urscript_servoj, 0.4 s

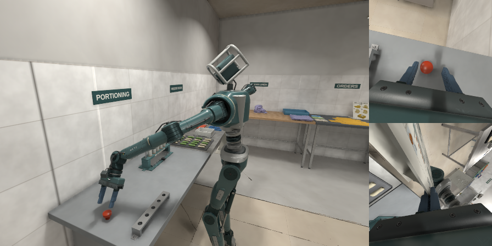R joints 56 121 -86 119 -50 92 -92, 108 -409 252, -40 61 -68, -87 -1 50, 2. L joints 66 63 -97 52 65 -59 -87, 446 682 76, 0 50 -87, 100 -1 -1, 59. Torso joints 487. Base. Camera -157 1169 638, 38 -89 -25, -92 -40 1
servoj([0.9818, 2.1131, -1.4946, 2.0743, -0.8726, 1.6003, -1.6067]) # right
rq_move(249) # right
servoj([1.1560, 1.1047, -1.6883, 0.8998, 1.1354, -1.0304, -1.5114]) # left
rq_move(118) # left
set_torso([0.487])
set_base([0.000, 0.000, 0.0000])

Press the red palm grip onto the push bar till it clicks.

servoj([0.9811, 2.1120, -1.4931, 2.0739, -0.8721, 1.6025, -1.6042]) # right
rq_move(254) # right
servoj([1.1467, 1.1027, -1.6881, 0.8928, 1.1390, -1.0203, -1.5122]) # left
